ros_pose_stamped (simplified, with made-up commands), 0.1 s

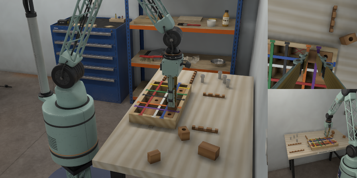R 307 -507 938, 0 -1 -100, -90 -43 1, 29. Base. Camera -787 -1360 1682, 62 65 -44, 71 -71 -4
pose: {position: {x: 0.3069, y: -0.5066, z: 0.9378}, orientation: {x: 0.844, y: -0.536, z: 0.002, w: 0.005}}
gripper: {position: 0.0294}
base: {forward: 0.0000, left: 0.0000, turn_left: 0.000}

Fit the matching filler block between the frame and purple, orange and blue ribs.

pose: {position: {x: 0.3069, y: -0.5066, z: 0.9315}, orientation: {x: 0.844, y: -0.536, z: 0.002, w: 0.005}}
gripper: {position: 0.0000}
base: {forward: 0.0000, left: 0.0001, turn_left: 0.000}
